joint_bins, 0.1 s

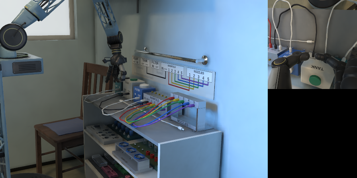R joints 11 42 20 110 137 -40 132, 677 -9 123, -1 -22 -98, 3 98 -22, 15, tips 0 -20 158, 30 127 155, 0 18 160, -30 125 157. Torso joints 537. Camera -270 -1702 491, 52 83 -21, 85 -53 0

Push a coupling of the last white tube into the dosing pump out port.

125 126 119 131 120 127 135 24 128 128 128 128 127 129 128 128 128 128 128 128 128
